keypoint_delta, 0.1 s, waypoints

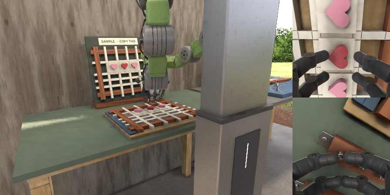R 81 339 1366, 0 100 0, -50 -1 -86, 6, tips 19 -11 130, 18 11 130, -18 6 130, -18 -6 130. L 16 281 1071, 0 100 0, -48 0 88, 35, tips 18 26 146, 18 -26 146, -18 -27 146, -18 25 146. Base. Camera 1210, -1 24 97, 100 3 0

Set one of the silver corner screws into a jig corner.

R500497500496500495502499505t500503499i500495498m500497498r500504497 L500501500503500496499500504t500500500i500500500m500500500r500500500 B500499500
